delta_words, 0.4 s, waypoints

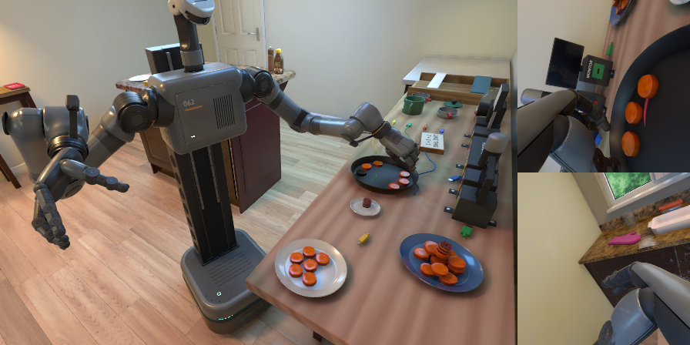R -299 284 359, 79 46 -40, -49 9 -87, 96, tips 17 -13 122, 29 106 123, 6 107 125, -18 107 121. L 470 520 813, 54 82 20, -47 10 88, 22, tips 17 -20 124, 26 -73 125, 6 -44 75, -13 -40 67. Camera 576, -4 54 84, 100 7 0

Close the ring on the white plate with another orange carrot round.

R right 0 L right 1 down 33 near 2 open 4t500503500i500497500m500500500r500500499
